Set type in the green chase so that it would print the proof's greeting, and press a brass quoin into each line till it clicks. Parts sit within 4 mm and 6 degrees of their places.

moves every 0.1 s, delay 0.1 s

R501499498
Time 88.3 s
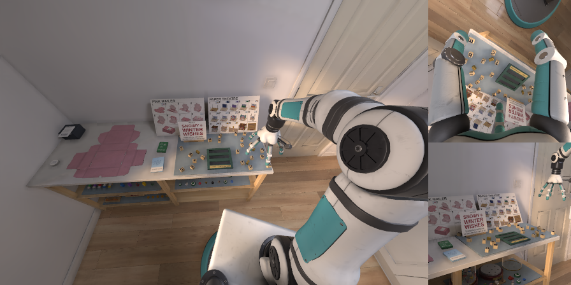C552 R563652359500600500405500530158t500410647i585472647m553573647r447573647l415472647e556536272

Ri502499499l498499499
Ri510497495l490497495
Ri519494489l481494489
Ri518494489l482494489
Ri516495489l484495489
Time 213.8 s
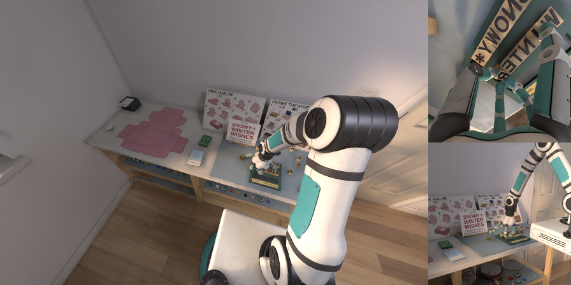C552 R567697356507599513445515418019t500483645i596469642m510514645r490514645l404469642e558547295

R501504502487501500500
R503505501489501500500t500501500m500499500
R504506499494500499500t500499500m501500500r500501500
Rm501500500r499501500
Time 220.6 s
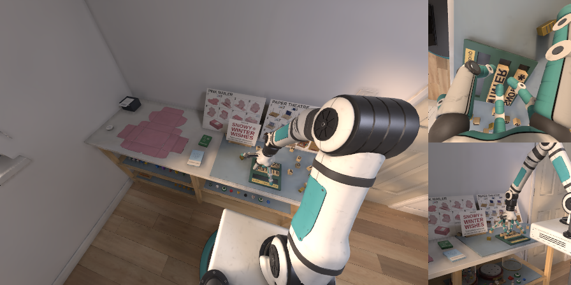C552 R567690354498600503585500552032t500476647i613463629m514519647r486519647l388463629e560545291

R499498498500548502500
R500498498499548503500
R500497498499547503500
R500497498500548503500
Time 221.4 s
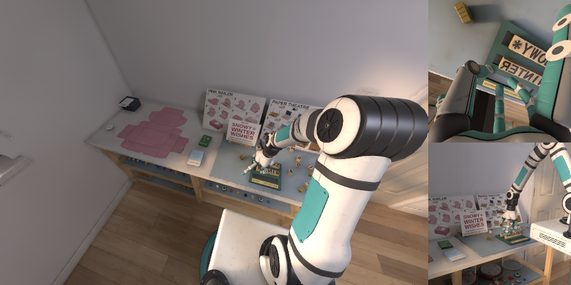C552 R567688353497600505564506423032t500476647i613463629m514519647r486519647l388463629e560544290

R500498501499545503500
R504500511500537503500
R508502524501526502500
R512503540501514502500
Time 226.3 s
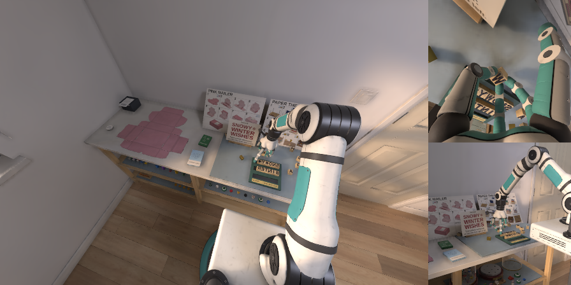C552 R583696383500600500587500450021t500481647i595469642m510515647r489515647l405469642e568563311

R500506499
R500508499
R500506499t500505498m500496499r500497499
R501503499t500502500m500499500r500499500
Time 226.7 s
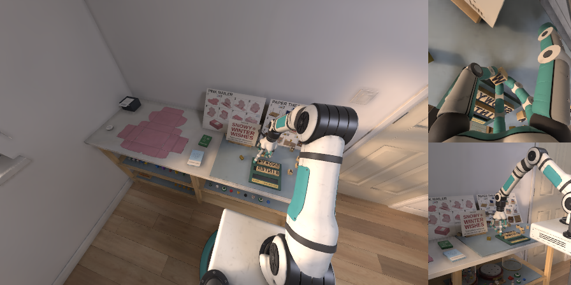C552 R583699383500600500587500450022t500481647i595469642m510515647r489515646l405469642e568565312

R501501499t500499500m500501500r500501500
Rr499501500
Rt500499499m501501499
R500498499r499501500
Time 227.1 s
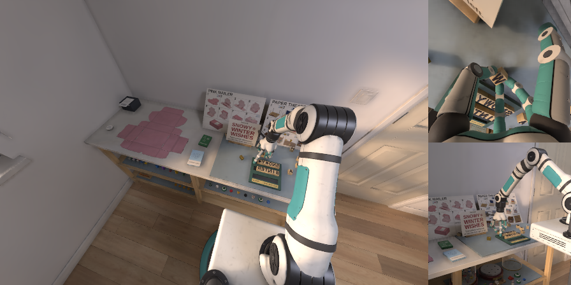C552 R583700383500600500587500450024t500479647i595469642m510516647r489516647l405469642e568565312

Rt500497500m503502500r498502500
Rt500496500m503503500r497503500
Rt500497500i504499498m503503500r498502500l496499498
Rt500500499i510496493m501502500r499501500l490497493
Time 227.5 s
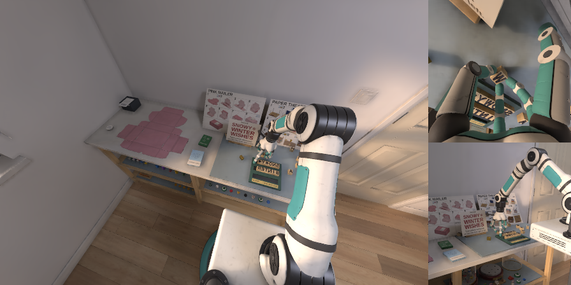C552 R583700383500600500587500450029t500477647i595469642m513517647r487518647l405469642e568565312

R501494498t500498500i512496491m502503500r498503500l488496491
R500488497i512496491l488496491
R498482491t500498500i509497493r499502500
R495480482l495498496
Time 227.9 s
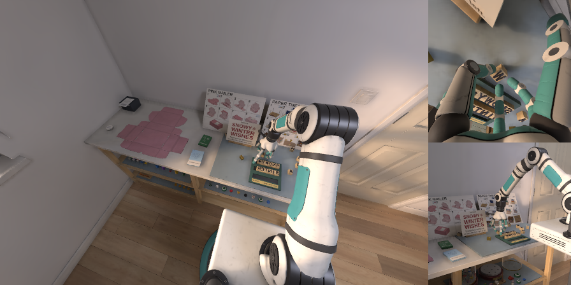C552 R583698383500600500587500450035t500474647i606466634m515520647r485520647l394466634e568564311

R491483468i503499498l497499497
R487488457500498500500
R487492458500493500500
R490495469500486500500i501500499
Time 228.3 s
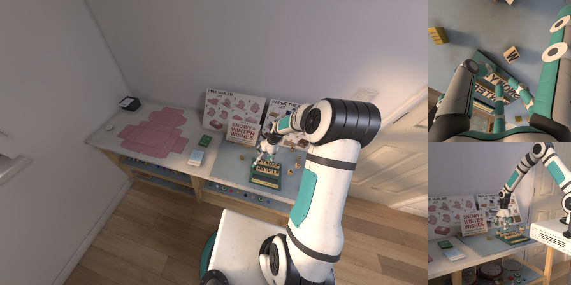C552 R579691371500600500587500451036t500474647i612464630m515521647r485521647l389464630e565554302

R497498488499474500500
R503500505499463500500i502499498
R506502515499457500500
R506501519500455500500
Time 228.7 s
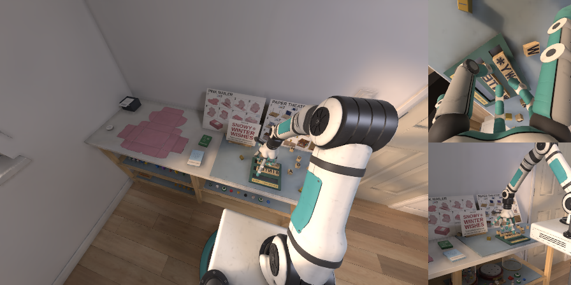C552 R577690365500600500599500486036t500474646i611464631m515521647r485521647l388464629e564551299

R507501520500454500500
R507501521500454500500
R507501520500454500500
R507501520501454500500
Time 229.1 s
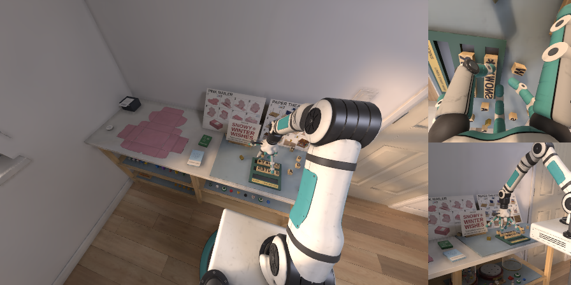C552 R579691373500600499586500551036t500474646i613463629m515521647r485521647l388464629e565555304

R506503518501457500500
R505505516500463500500
R504505511500475500500
R503504505500486500500
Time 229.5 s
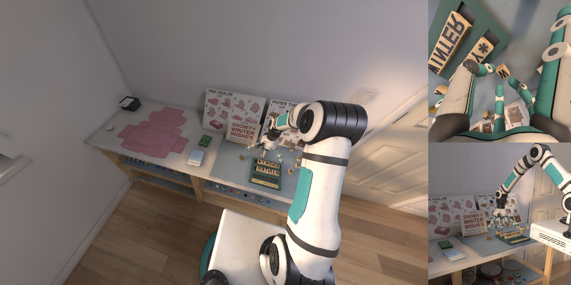C552 R582693382500600500540500592036t500474646i613463629m515521647r485521647l388464629e566560309

R501502501500494500500
hold
hold
hold
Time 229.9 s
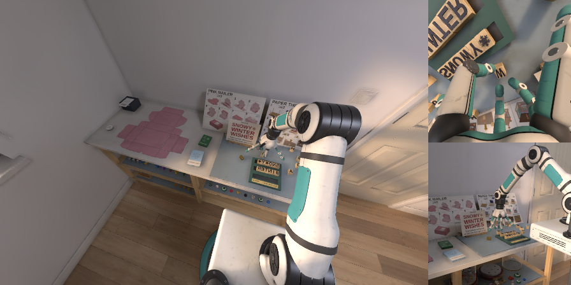C552 R582694383500600499527501596036t500474646i613463629m515521647r485521647l388464629e567562310

R500505500501499500500
R500511501501498500500t500502500m499498500r501499500
R500512500t500505500m497496500r503496500
R500509499m497496500
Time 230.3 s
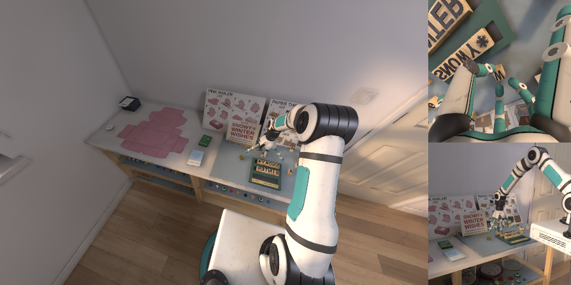C552 R582698384500600500526500597035t500475646i613463629m515521647r485521647l388464629e567564311

R500505499t500505500m497496500r503496500
R500502499t500505500m497496500r503496500
Rt500501499m499499499r501499499
Rt500504497i499501501m498497498r502496497l501500502
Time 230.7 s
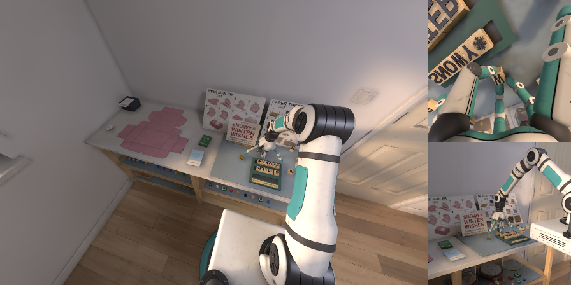C552 R582700384501600500526500597026t500479647i613463629m512517647r487518648l388464629e567565313

Rt500506496i495502505m497496497r504494496l504501504
Ri493502506l506502505
R501498499m498498499l506502505
R501494499t500505498i494502505l506502505
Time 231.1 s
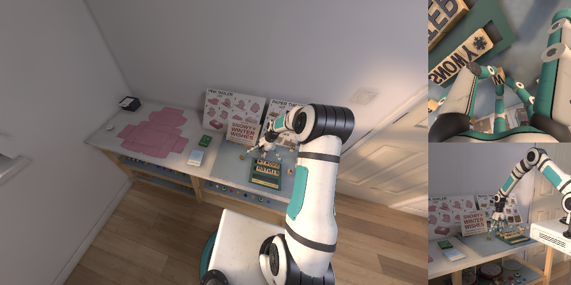C552 R582700384501600500526500597025t500480646i608465633m511515646r487518647l392465633e567565313

R501488498i494502505m498499499r503494497l506502505
R501481495500499501500t500504498i494502505l506502504
R502476489499498501500i496501503l506502504
R505479476498496501500i499500500m499500500l506502504
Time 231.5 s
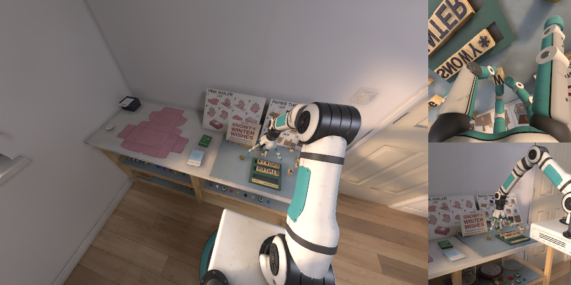C552 R582694383500600500525500597025t500480646i602467639m511515645r487518647l399467638e567562310

R507484462497494501500l506502504
R509490451496493501500
R510494446496492502500i504499497l503501501
R510499444495491502500
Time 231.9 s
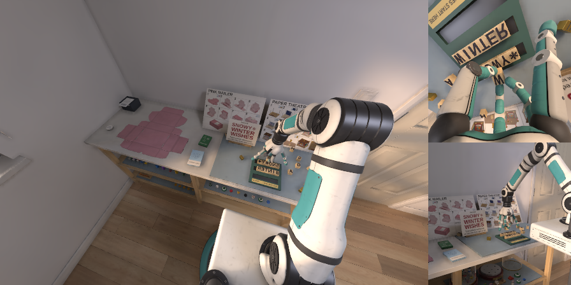C552 R585688366499600496516505599025t500480646i598468641m511515646r487518646l405469642e568554301

R510502444495491502500
R509505448495491502500
R508506454496493502500
R505506468497495501500
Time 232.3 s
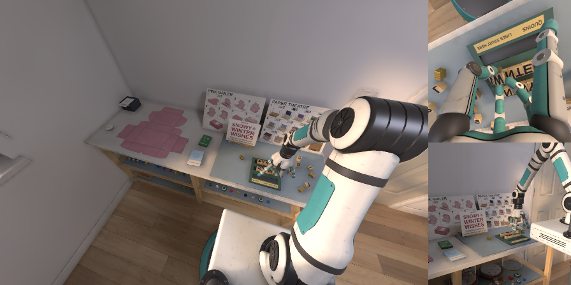C552 R589690343496599489503511599025t500480646i599468640m511515646r487518646l406469642e570547292

R503506481
R501503492499499500500
hold
hold
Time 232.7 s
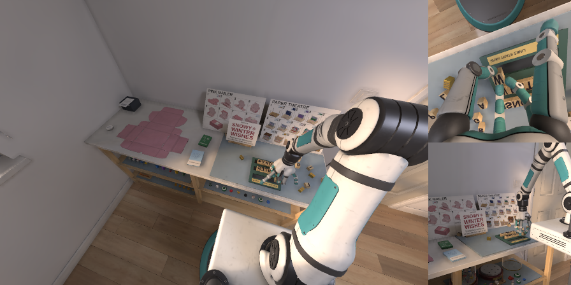C552 R590692336496599487499513599025t500480646i599468640m511515646r487518646l406469642e571546290

hold
R500504499500499498500
R500509499500499497500
R500510499500499498500
R501507499
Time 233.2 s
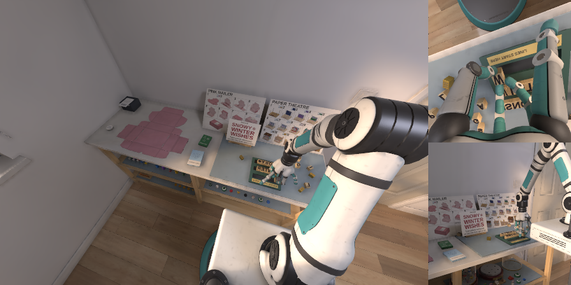C552 R590694336499599487498513599025t500480646i599468640m511515646r487518646l406469642e571547292

R501504499m499501500l499500500
R502503500
R502501501
R501501501501500499500
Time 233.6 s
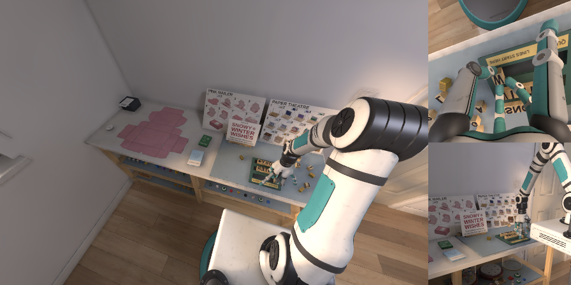C552 R590697336499599487498513599025t500480646i599468640m511516646r487518646l405469642e571548294

R500502498507500498500
R500502495512500497500t500503499i503499498r502495498
R502502495510500497500t500501499i501500499m499500500r501498499
R503503496505500498500t500500499i501500500m501500500r500501500
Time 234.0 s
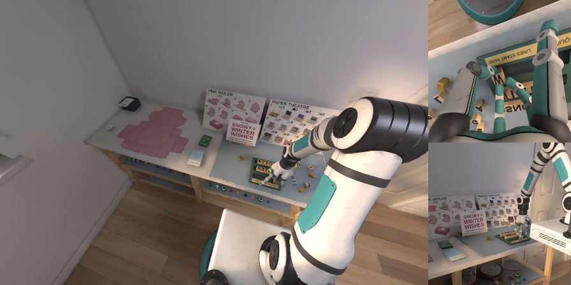C552 R590698336502600495498505600025t500479646i599468640m511516646r487517646l405469642e571547291

R503503497t500499500i499500501m501501500r500501500
R502501498r499501500
Rt500499500m501502500r499501500
Rt500497500m502503500r498502500
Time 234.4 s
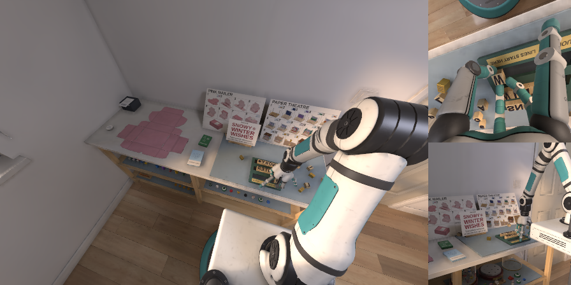C552 R591699336504600500498500600028t500478646i600467640m512517646r487519647l405469642e571547291

hold
Ri504499497m502503500l495498497
R501498499i509497493l489496493
R501494499t500499501i508498494m502502501l487496491
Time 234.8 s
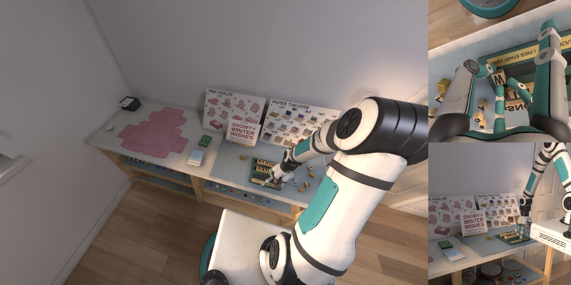C552 R591699336504600500498500600033t500475646i599467640m513519646r485521647l404469642e571547291

R502490499500501500500i508498493l489496491
R509485502500504500500i506498494l492498493
R519483506500509501500i505498495l495498495
R533485512501515501500i504498496
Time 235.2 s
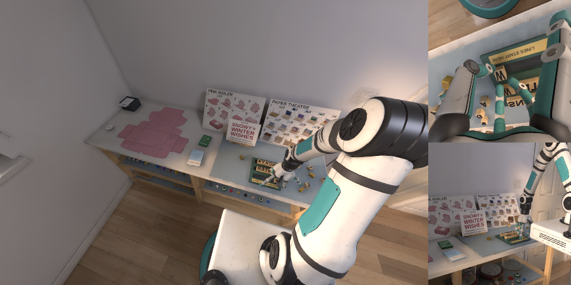C552 R593695336504600500501500600036t500474647i608465633m515521647r485521647l391465632e571545288

R544490517501520501500
R550493519501522500500l499500499
R552495519501523500500
R553497519501523500500
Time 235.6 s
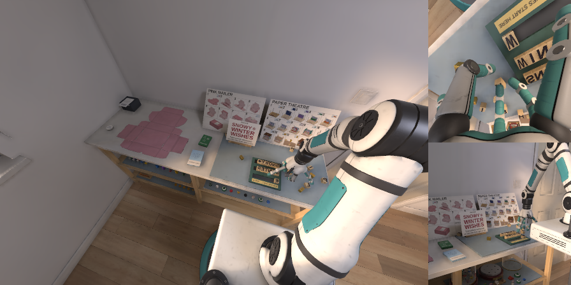C552 R610690343502600500528500596036t500474647i612463629m515521647r485521647l388463629e578547289

R553499519501524501500
R553502519500524501500i501500500
R552504519500523500500
R547506517501521500500
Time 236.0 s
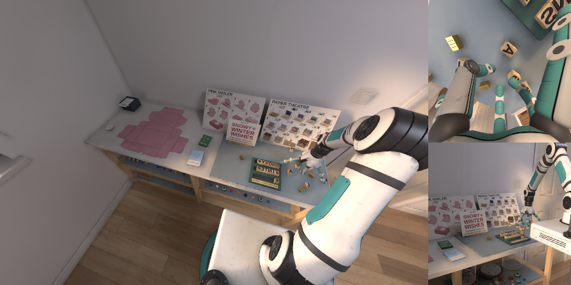C552 R632690352500600500559500580036t500474647i612463629m515521647r485521647l388464629e589556294

R540507515501518500500
R528507510500513500500
R515505505500507499500
R505502501
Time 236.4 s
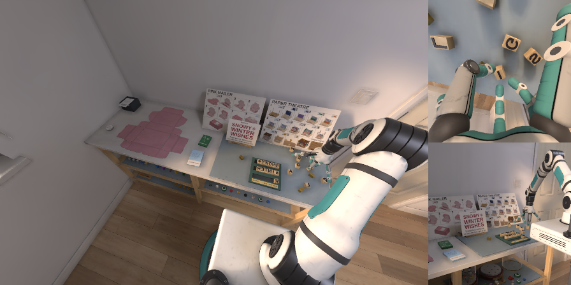C552 R649694358499600499579501562036t500474647i613463629m515521647r485521647l388464629e598566298

hold
hold
hold
hold
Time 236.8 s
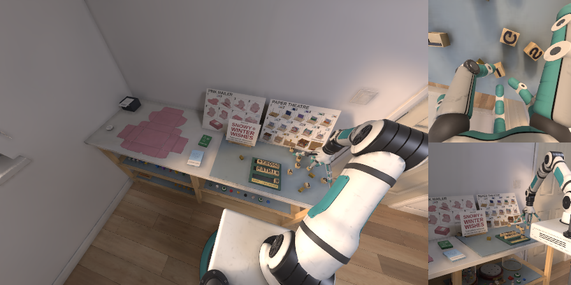C552 R651694359500600500580500560036t500474647i613463629m515521647r485521647l388464629e599567298

R499499500
hold
hold
hold
R499506499
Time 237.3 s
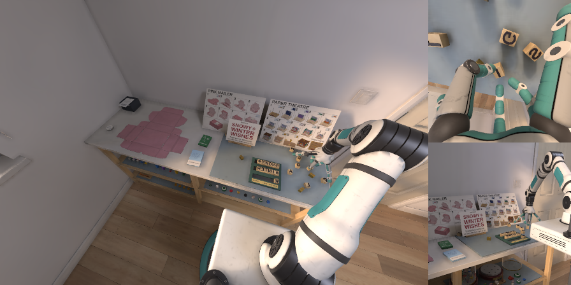C552 R651694359500600500580500560036t500474647i613463629m515521647r485521647l388464629e599567299

R499512498t500502500m499498500r501498500
R500513499t500506500m497495500r503496500
R500509499r503496500
R500505499t500506500m497495500r503495500
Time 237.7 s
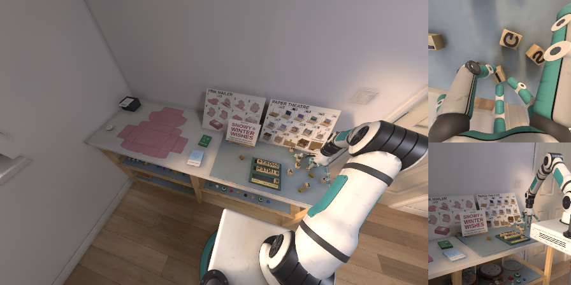C552 R651699359500600500580500560030t500478647i613463629m514519647r486519647l388464629e600569300

Rt500501499r501499499
R500501499t500504498i499501501m498498499r502496498l501500501
Rt500507496i495502504m497496497r504494496l503501503
Ri494502505m497497497l506502505
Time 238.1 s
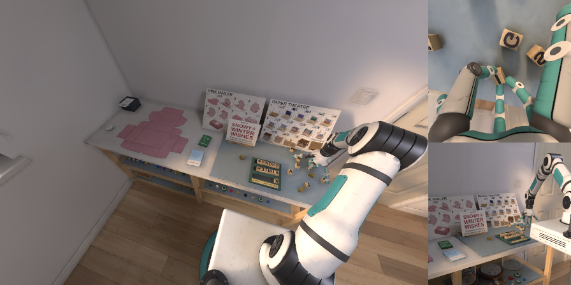C552 R651700359500600500580500560025t500479647i612464630m512515647r487518647l388464629e600570300

Rt500505498i494502505m498499499r503495498l506502505
R499498499i494502505l506502505
R499494499i494502505m499500500r502495498l505502504
R498488499501499500500i494502504l505501504
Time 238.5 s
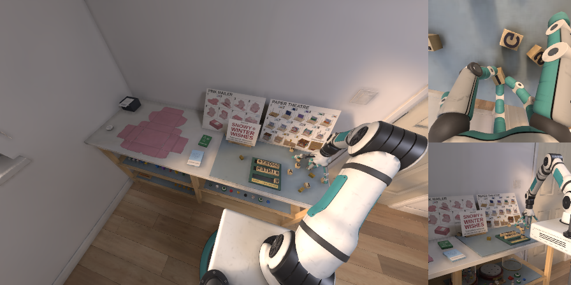C552 R651700359500600500580500560025t500480647i605466636m511515646r487518647l394466635e600570300

R494480498500497500500t500504498i495501503l505501504
R487474495499495501500l505501503
R471478490498489501500l503501502
R456484486498482501500
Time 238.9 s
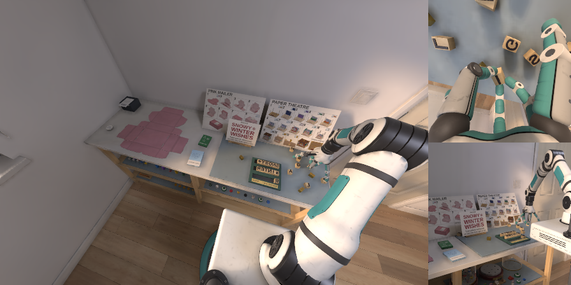C552 R646691357500600499576501565025t500480647i599467639m511515646r487518647l400467639e597565298

R445489483497478502500i501500500m499500500l499500500
R440492482497477502500
R439496481497476502500
R439499480496475503500i499501501m498499499r504493497l501500500
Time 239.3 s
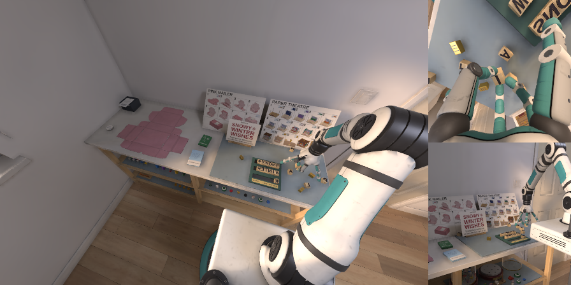C552 R623687350499600495551505586025t500480646i601467639m511515646r487518647l399467639e586554293

R439502481496476504500t500505498
R440505481497477504500l501501501
R445507482498478504500i499500501l503501502
R452507484498480504500
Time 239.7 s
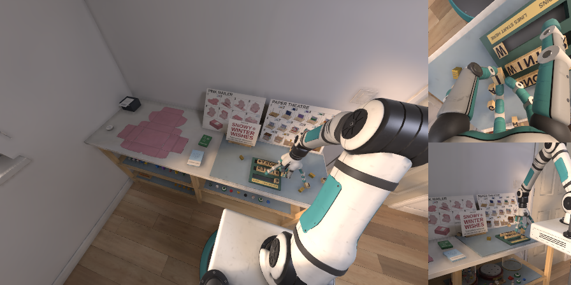C552 R597689342497599490517511598025t500480647i600468640m511515646r487518647l400468640e574547291

R466507488498487503500
R481506493499493502500i502499498
R493503496
R499500498500499501500
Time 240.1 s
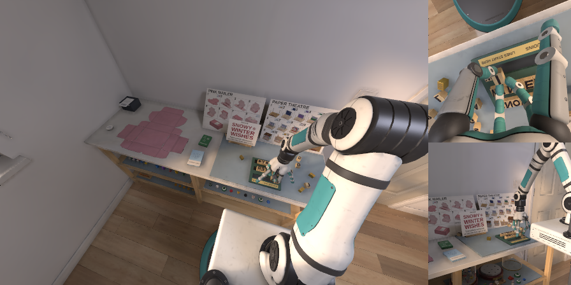C552 R584692338496599487500513599025t500480647i600468640m511515646r487518647l403469641e569546291

R501499499i499501501r504493496l501500501
Ri496501502
hold
Ri498500501m499500500l499500499
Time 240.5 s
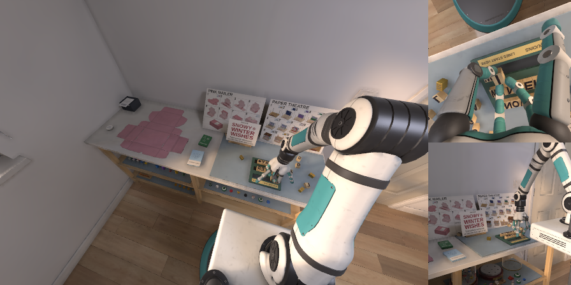C552 R584692338496599487499513599024t500480647i599468640m511515646r487518647l404468642e569546291

Ri498501501
R501500499
Rl501500500
R501499499
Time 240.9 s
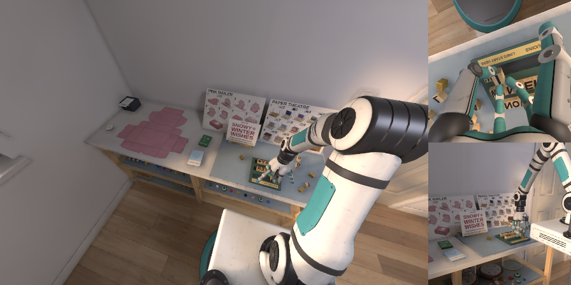C552 R584692338496599487499513599025t500480647i596469641m511515646r487518647l403468641e569546291

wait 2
R501504499500501499500
R500509499500502498500
R500510499
R501507499
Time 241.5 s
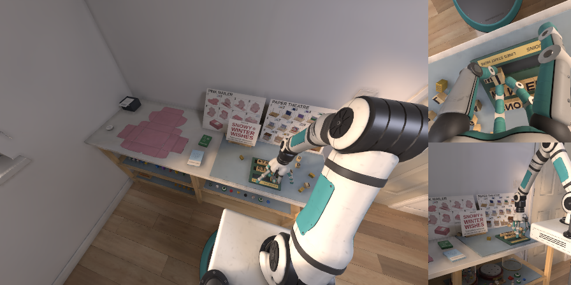C552 R584694338497599487501513599025t500480647i596469642m511515646r487518647l405469642e569547293

R502504499500501500500
R502502500
R501501501500500500500
R501501501501500500500
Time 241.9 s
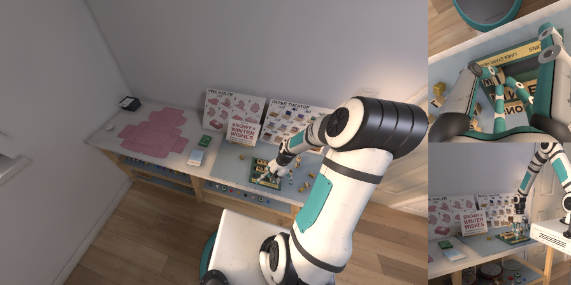C552 R585697338497599487502513599025t500480647i596469642m511515646r487518647l405469642e570549294

R501502498507500498500
R501502496512500496500t500504498m500500499r503495497
R502502495510500497500t500502499m500500499r501498499
R503503496505500499500t500500499m500501500r500501500
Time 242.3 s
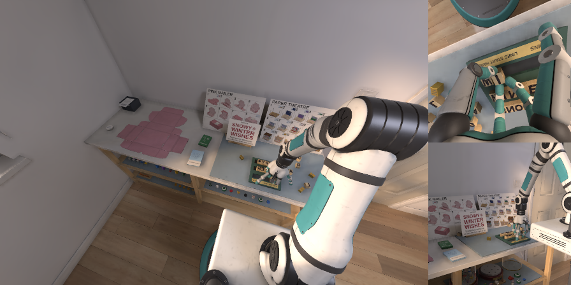C552 R585698338500600495502505600025t500480647i596469642m511515646r487518647l405469642e569547292

R503503497t500499500r499501500
R502501498m501501501r499501500
Rt500499500m501501500r499501500
Rt500497500m502503500r498502500
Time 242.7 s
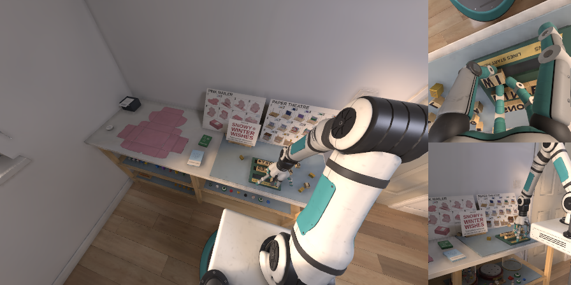C552 R586699337501600500502500600027t500478647i596469642m512516646r487519647l405469642e570547292

Rt500495500i506498497m503505500r497503500l494498497
Rt500496500i511496493r498502500l489497493
Ri512496491r499501500l488496491
R501494499m501501500l490497492
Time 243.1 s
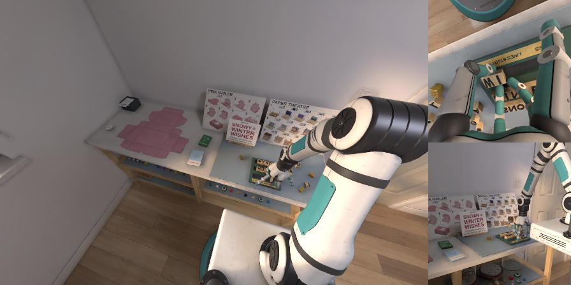C552 R586699337501600500502500600035t500474647i601467639m514520646r484521647l400467639e570547292

R502489500i507498494l492498493
R509484505500504500500i506498495
R518483512501508500500l497499497
R531486520501513500500
